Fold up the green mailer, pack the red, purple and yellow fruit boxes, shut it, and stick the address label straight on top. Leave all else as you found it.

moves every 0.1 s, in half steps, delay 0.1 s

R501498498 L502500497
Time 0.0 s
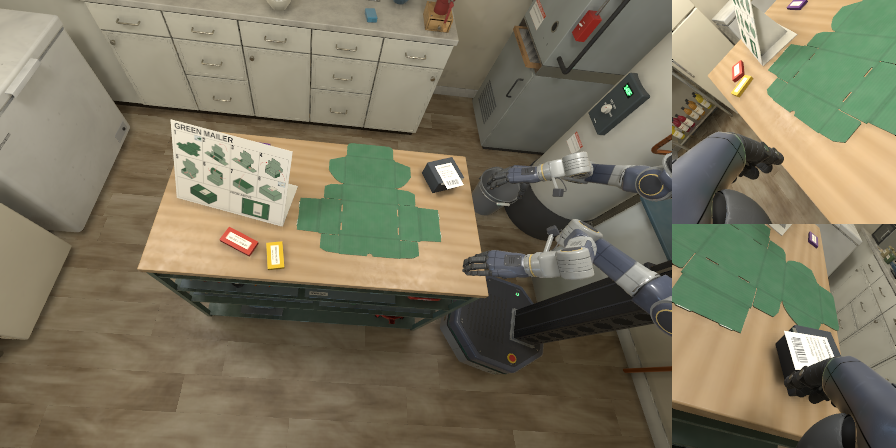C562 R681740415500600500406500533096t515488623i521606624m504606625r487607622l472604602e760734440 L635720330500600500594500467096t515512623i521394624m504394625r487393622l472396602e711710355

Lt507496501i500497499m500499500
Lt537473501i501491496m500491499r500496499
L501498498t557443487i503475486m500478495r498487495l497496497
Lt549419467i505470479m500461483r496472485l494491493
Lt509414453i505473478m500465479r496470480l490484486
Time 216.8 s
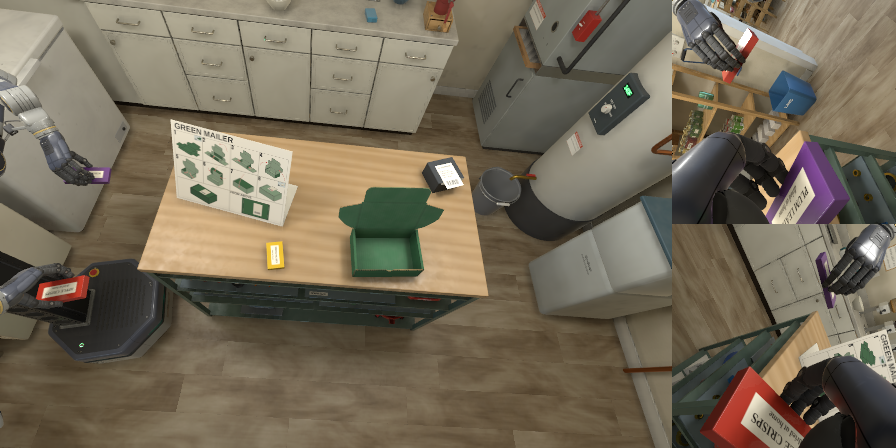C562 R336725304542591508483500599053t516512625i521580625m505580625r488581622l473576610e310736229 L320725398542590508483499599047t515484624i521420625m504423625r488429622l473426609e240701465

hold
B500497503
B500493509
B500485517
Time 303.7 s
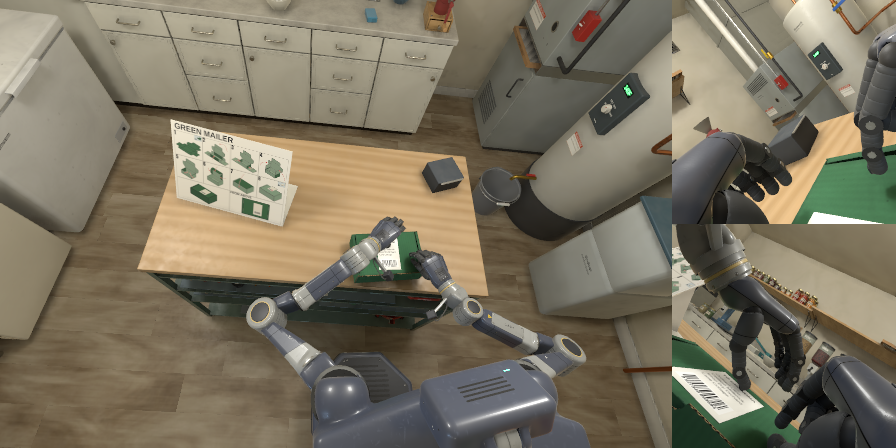C562 R590751348464570561465429561000t515540622i515562626m507544574r490540566l479539559e691740272 L573747366537585538441553440042t513478623i521421626m504421625r488420622l473418609e473738294

Rt499482504 L502508461t504512501
Rt499481504 L502508461t504514501
Rt499479504 L504508462t503515501
Rt499478504 L504508462t503516501
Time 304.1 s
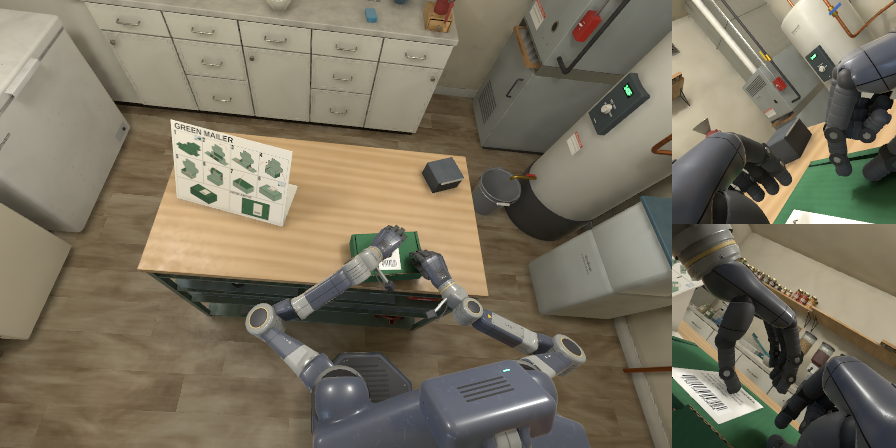C562 R590751348464570561465429561000t516539622i515562626m507544574r490540566l479539559e691740272 L574747358537584538441553440043t515479623i521421626m504421625r488420622l473418609e473742290

Rt499477504 L504508462t503516501
Rt499475504 L504508462t503517501e497512486
Rt499474504 L504510462t503517501
Rt499473504 L504510462t502517501
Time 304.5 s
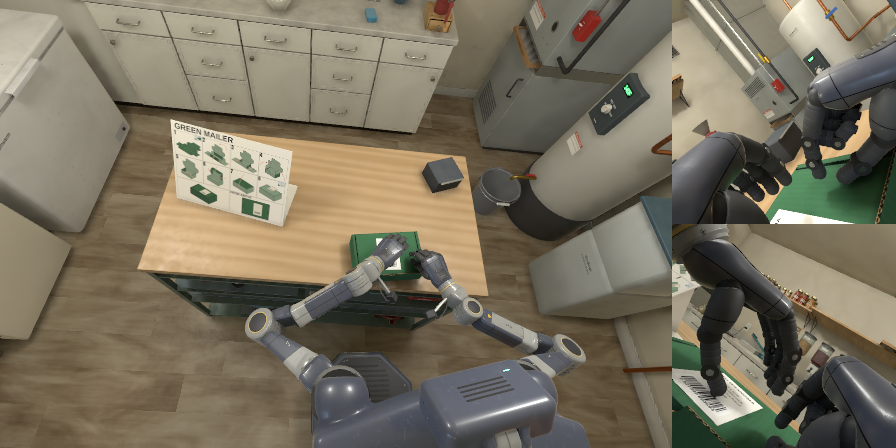C562 R590750348464570562465429560000t516538623i515562626m507544574r490540566l479539559e691740272 L575747350537584538441554440046t515482624i521421626m504421625r488420622l473418609e472745288

Rt498472504 L503506463t502517500
Rt498470504 L503492473t503518500
Rt498469504 L502476487
Rt498469503 L501478496t501511500
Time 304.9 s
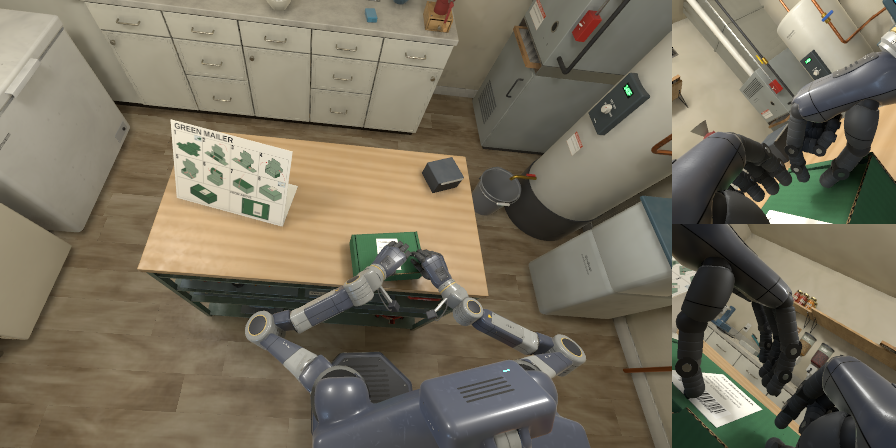C562 R590750348464570562465428560001t515537623i515562626m507544574r490540566l479539559e691740272 L575745344537585538441553439059t517494625i521421626m504421625r488420622l473418609e472747286

Rt498468503 Lt498494500
Rt498467502 Lt497488500
Rt498466502 L500498500t498488500
Rt498465502 Lt499493500
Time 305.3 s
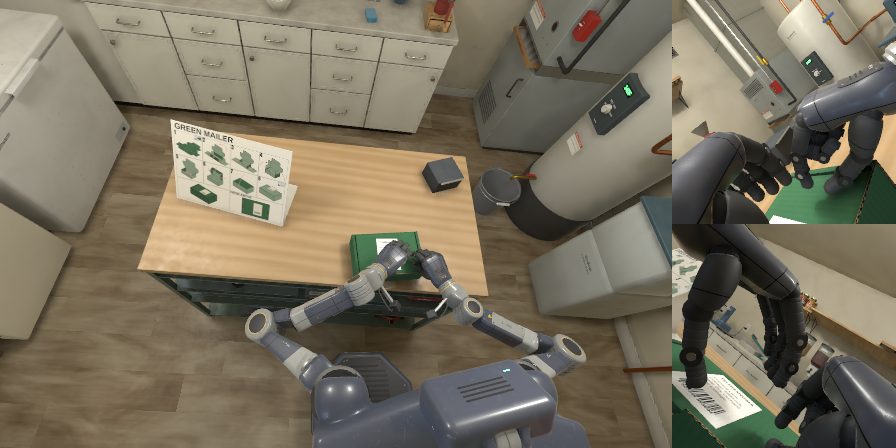C562 R590750348464570562465428560002t515536624i515562626m507544574r490540566l479539559e691740272 L575743344537585538441553439055t516491625i521421626m504421625r488420622l473418609e472746287

R502514501t498464502 L498496499
R509494501 L492476497
R519468501t498464502 L482452498
R546458492499500497500 L457446493e462454489
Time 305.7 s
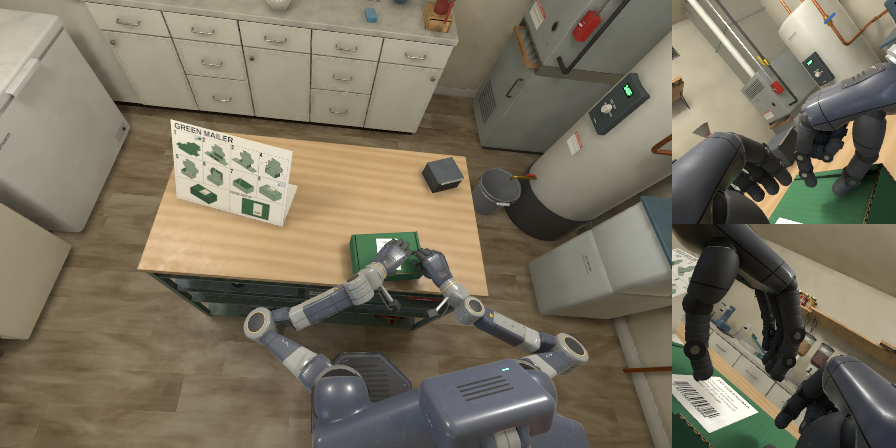C562 R591747349464570561465429561012t517526626i515562626m507544574r490540566l479539559e692738273 L574740344537585538441553439051t515486625i521421626m504421625r488420622l473418609e472744288

R574458482t497482499 L430452487
R589458475t498497499 L414456478
R593458473t499515500 L408460479
R593460476t501525499 L406460483
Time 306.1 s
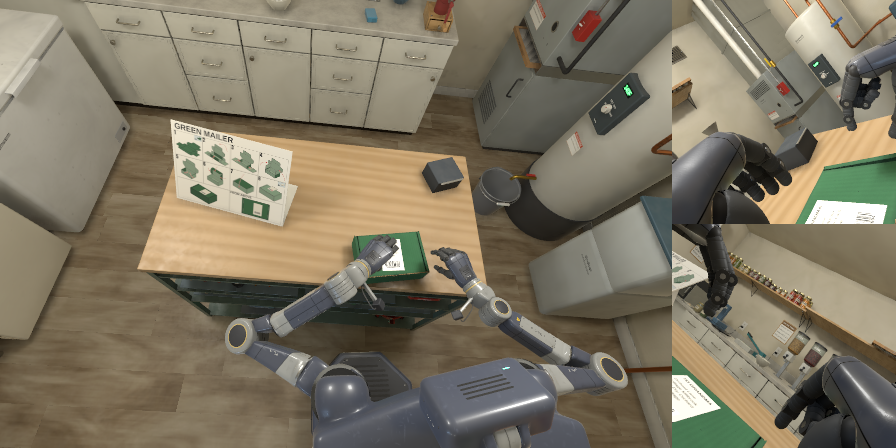C562 R607738345465571561464429561033t513504626i515562626m507544574r490540566l479539559e700722259 L558729341537585538441553439050t515486625i521421626m504421625r488420622l473418609e461736280

R591462479t502523499 L409464485
R558476486 L442478490e479492452
R519492493t500506499 L479492496
Rt500503499
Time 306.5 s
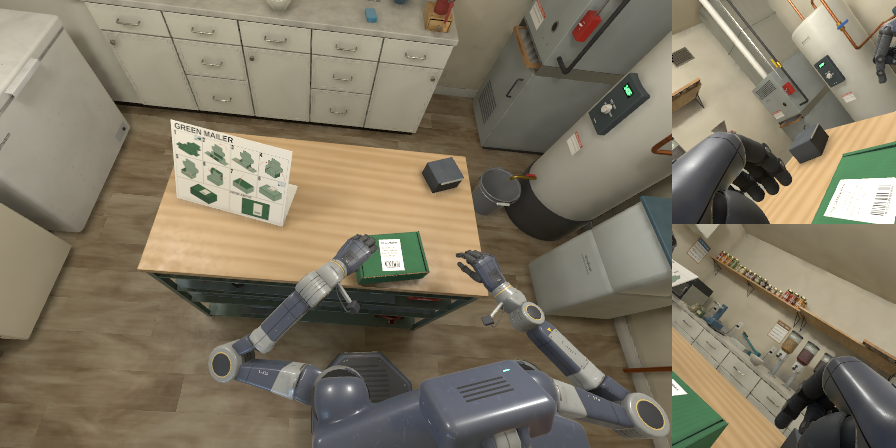C562 R622732341465571561464429561009t515529625i515562626m507544574r490540566l479539559e701707236 L543723338537585538441553439050t515486625i521421626m504421625r488420622l473418609e454734265

hold
hold
hold
hold
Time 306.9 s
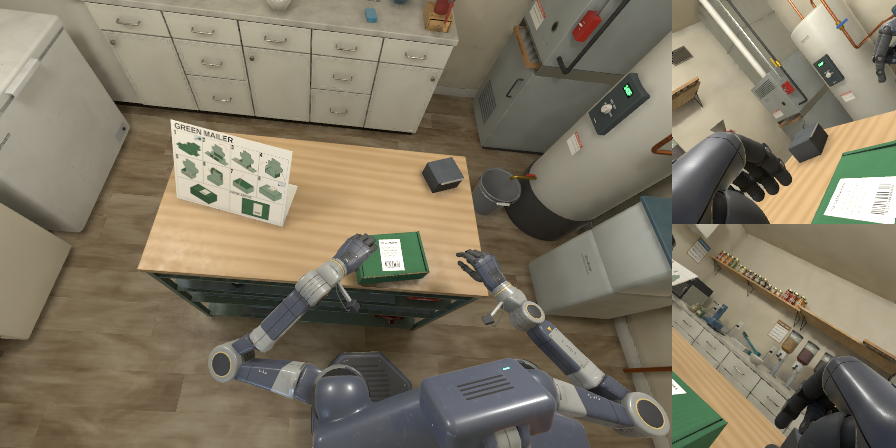C562 R623732342464571561464429561006t515532624i515562626m507544574r490540566l479539559e701707236 L543723338537585538441553439050t515486625i521421626m504421625r488420622l473418609e454734265

R499498494 L497500498
R497498493
hold
hold
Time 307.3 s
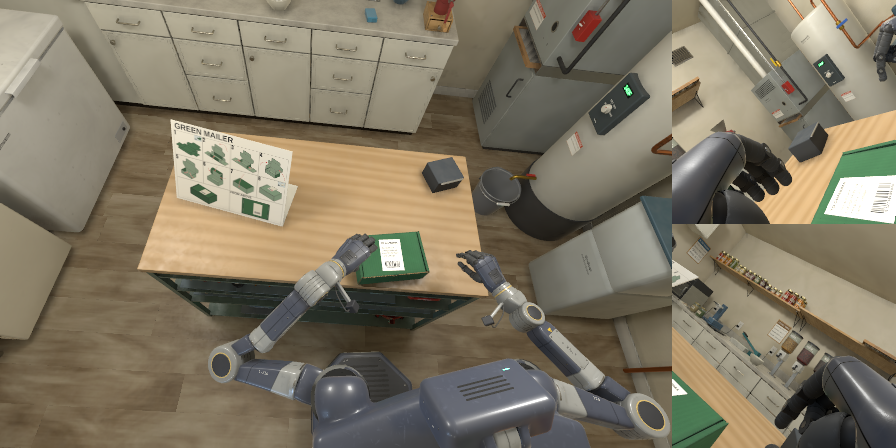C562 R622732341464571561464429561006t515532624i515562626m507544574r490540566l479539559e700706235 L543723338537585538441553439050t515486625i521421626m504421625r488420622l473418609e454734265

hold
hold
hold
hold
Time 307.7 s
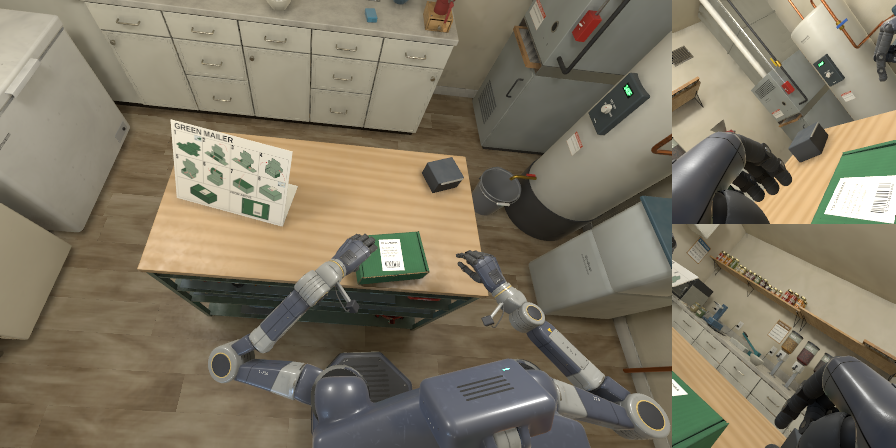C562 R622732341464571561464429561006t515532624i515562626m507544574r490540566l479539559e700706235 L543723338537585538441553439050t515486625i521421626m504421625r488420622l473418609e454734265

hold
hold
hold
hold
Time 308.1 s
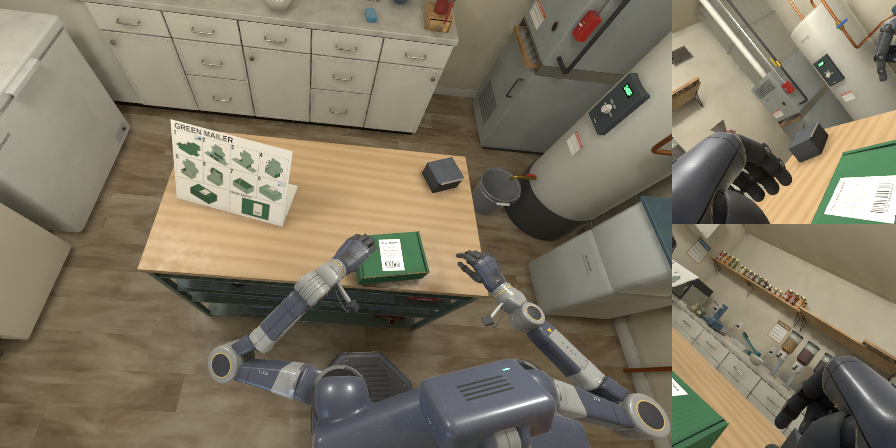C562 R622732341464571561464429561006t515532624i515562626m507544574r490540566l479539559e700706235 L543723338537585538441553439050t515486625i521421626m504421625r488420622l473418609e454734265

done
